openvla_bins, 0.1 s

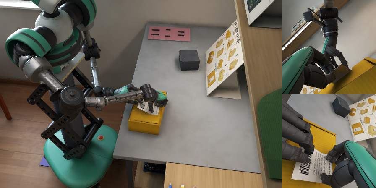R 68 68 1523, 1 72 69, 50 -60 62, 35, tips 15 21 124, 21 71 125, 4 71 125, -12 73 121, -28 75 109. L -8 41 1520, 88 44 21, -43 51 74, 6, tips 16 -36 125, 21 -57 125, 4 -56 125, -13 -54 121, -28 -55 109. Base. Camera 2000, -1 -72 -70

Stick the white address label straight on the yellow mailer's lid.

128 128 128 128 128 128 98 128 128 129 128 128 128 128 128 128 128 128 128 128 128 128 128 128 128 128 128 128 71 127 130 128 128 128 128 128 128 128 128 123 129 128 129 128 128 128 128
